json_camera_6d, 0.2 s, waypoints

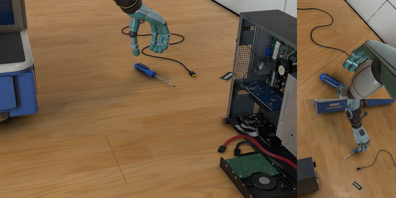R -10 -160 1324, -2 88 47, 78 -28 56, 48, tips 18 23 148, 25 89 149, 5 89 149, -15 89 145, -33 92 130. Camera 573, 3 -88 -47
{"arm": {"position": [-0.010, -0.160, 1.324], "rotation": [-0.627, -0.379, 0.681, 0.778, -0.279, 0.562], "gripper": 0.048, "thumb": [0.018, 0.023, 0.148], "index": [0.025, 0.089, 0.149], "middle": [0.005, 0.089, 0.149], "ring": [-0.015, 0.089, 0.145], "little": [-0.033, 0.092, 0.130]}}

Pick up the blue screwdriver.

{"arm": {"position": [-0.010, -0.160, 1.324], "rotation": [-0.625, -0.382, 0.681, 0.780, -0.280, 0.560], "gripper": 0.048, "thumb": [0.018, 0.023, 0.148], "index": [0.025, 0.088, 0.149], "middle": [0.005, 0.088, 0.149], "ring": [-0.015, 0.090, 0.145], "little": [-0.033, 0.092, 0.130]}}
